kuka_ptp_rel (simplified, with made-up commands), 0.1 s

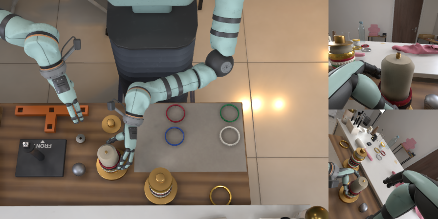R joints 82 84 -62 127 100 -76 70, 445 -208 312, 0 0 -100, 94 34 0, 81, tips 13 -10 103, 18 89 104, 3 90 105. L joints 45 6 -56 83 7 -72 140, 531 -121 96, 37 -65 -66, -90 -44 -8, 81, tips 13 8 104, 18 -86 105, 4 -87 106. Torso joints 301. Base. Camera 848 33 1283, -37 0 -93, 1 100 0

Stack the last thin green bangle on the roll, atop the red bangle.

R: PTP_REL {A1 0.11, A2 0.11, A3 0.07, A4 -0.02, A5 0.21, A6 -0.04, A7 -0.09}
L: PTP_REL {A1 -2.81, A2 3.15, A3 0.04, A4 4.89, A5 -0.16, A6 -1.33, A7 0.19}
SET_torso({t1 -0.9})
